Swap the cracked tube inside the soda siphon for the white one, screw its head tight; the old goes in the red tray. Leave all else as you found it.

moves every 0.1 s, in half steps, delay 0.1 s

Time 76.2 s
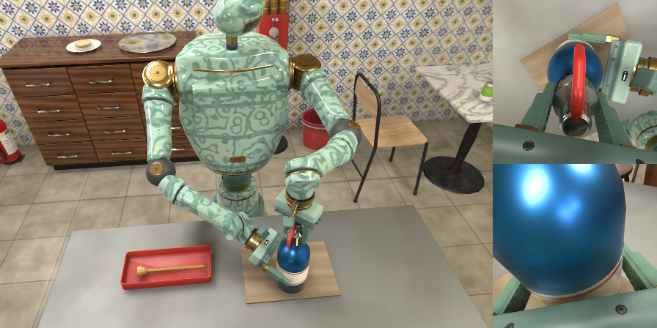C540 R535729406581537455451501413091e431686467 L530694408499600500426499567045e570654466

L499500502499536497500
hold
L500500500500502500500
hold
hold
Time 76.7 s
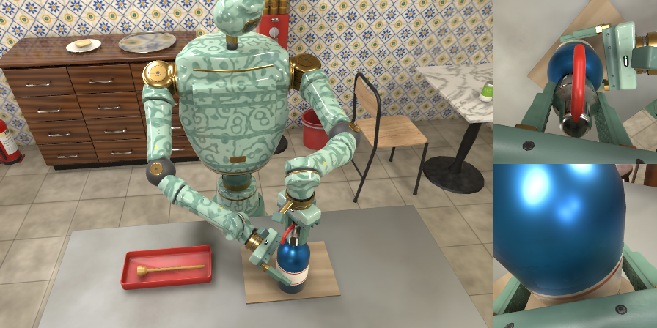C540 R535729406581537455451500413091e431686468 L530694408499600500443500582045e569655466

L497500501499500497523
hold
hold
L502498501500500500500
L502494501
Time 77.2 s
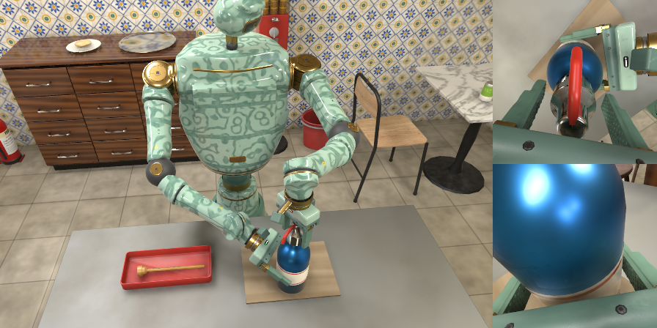C540 R535729406581537455451500413091e431686467 L529694408500600500443500582068e569655466

L500472500
L499450502500498500500
L499432502500484500500
L500430500500464500500
L500444500499432502500
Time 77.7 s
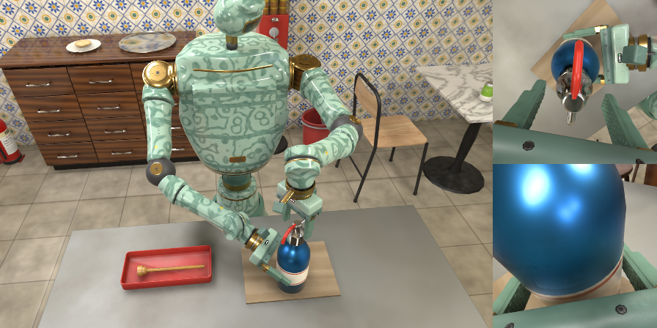C540 R535729406581537455451500413091e431686467 L529683408500600500437500578068e569649465

L499466502499402502500
L499484502498386499500
L500494500498384499500
L500500500497384501500
L502500501499382502500
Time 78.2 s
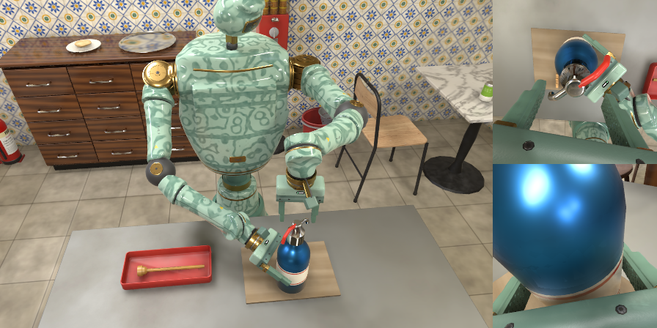C540 R535729406581537455451500413091e431686467 L529677408501600500401501488068e571636465

L502500501499382502500
L500498500497384501500
L499498502497384501500
L499498502500384500500e498466503
L499500502500384500500
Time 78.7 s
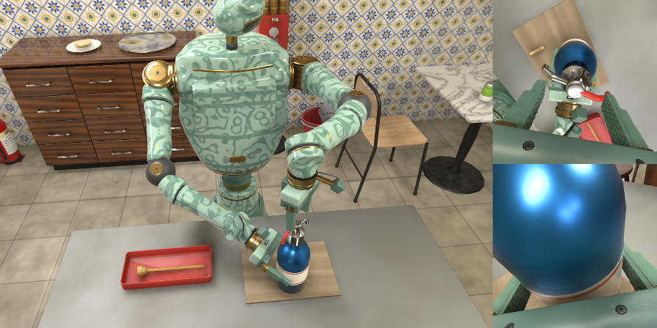C540 R535729406581537455451500413091e431686467 L529677408500600500452500412068e572630466

L500498500497382501500
L499498502497384501500
L502498501499384502500
L500498500499384502500
L500498500498382499500e492468507
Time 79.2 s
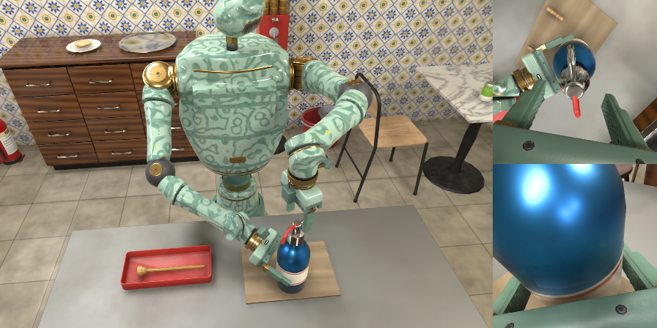C540 R534729406581537455451500413091e430687467 L529677408500600500561500420068e571622467

L499500502498384499500
L500498500497384501500
L500500500499384502500
L499498502499382502500e496490503
L499498502497382501500e499494502
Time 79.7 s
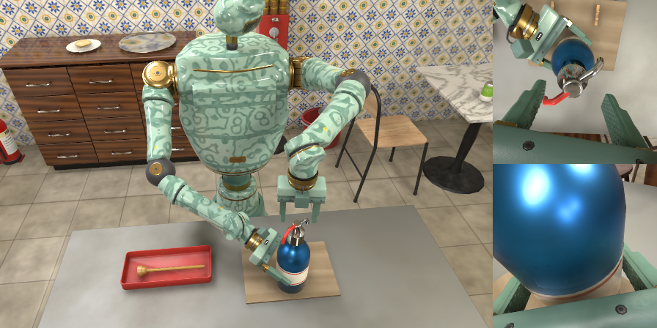C540 R534729406581537455451500413091e431686467 L529677408500600500600500502068e569616468

L502500501497384501500e502498501
L502500501499384502500e501502498
L499500502499382502500e500500500
L499508502498382499500e498502499
L499518502498388499500
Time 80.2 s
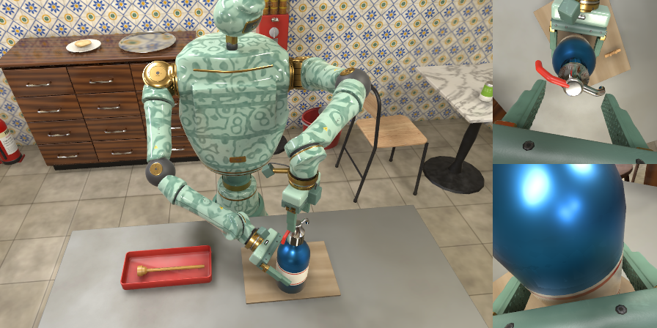C540 R534729406581537455451500413091e431686467 L529677408500600500547500588068e569615469

L499544502499416502500
L500566500499446502500
L502570501500474500500
L500558500
L499534502
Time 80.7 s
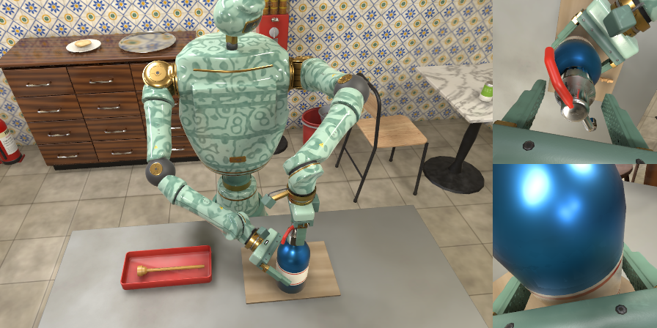C540 R534729406581537455451500413091e431686467 L529692408500600500493500600068e568620467

hold
hold
hold
L499500502500500500460
L499500502500500500460
L500500500500500500460
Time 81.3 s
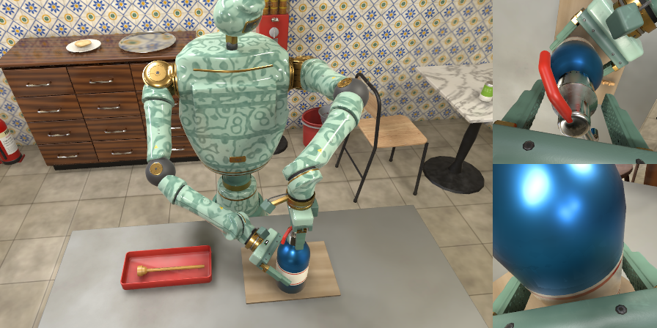C540 R534729406581537455451500413091e431686467 L529694408500600500494500600063e568621467

L499498502500500500490
L499498502500522500490
L499500502500564500490
L501500503500594500500
L501500503503606499500
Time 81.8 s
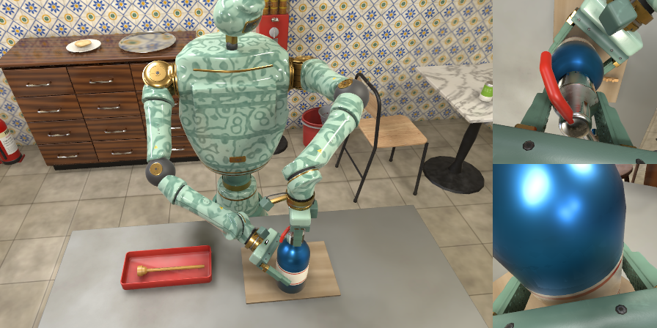C540 R534729406581537455451500413091e431686467 L529694408500600500513500599045e569623466

L499500502503608499500
L499500502503608499500
L500500504503606499500
L502500505504606497500e504516500
L500500504504608497500
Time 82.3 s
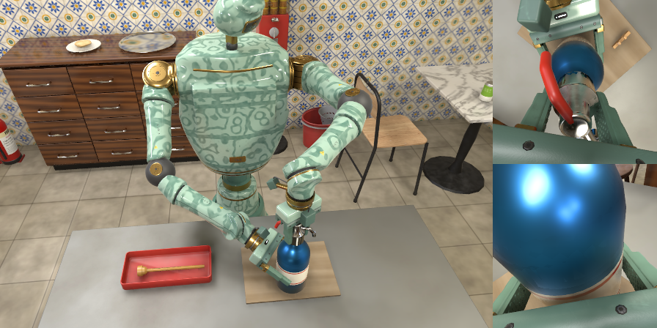C540 R534729407581537455452500412091e431686468 L529694407499600498592502539045e573630466

L502500505505608496500
L502500505505606496500
L503500504505606496500
L503500504505608496500
L503500504503608495500
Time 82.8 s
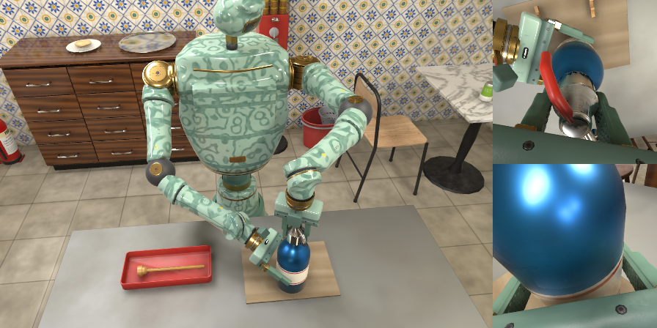C540 R535729407581537455452499412091e431686467 L529694407498600499585501447045e573637466

L503500504502608497500
L505500503502606497500
L503500502502606497500
L503500502502606497500
L503500502502608497500
